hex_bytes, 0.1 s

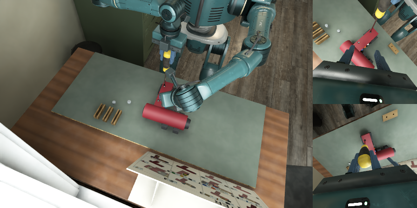R 62 603 582, 0 100 0, 89 0 -46, 28. L 75 670 457, -17 79 59, 96 0 27, 60. Base. Camera 839, 3 85 53, 100 -3 0

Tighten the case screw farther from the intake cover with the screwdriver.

7FF8008007FD80D69ED4A800800800800800800756800800800
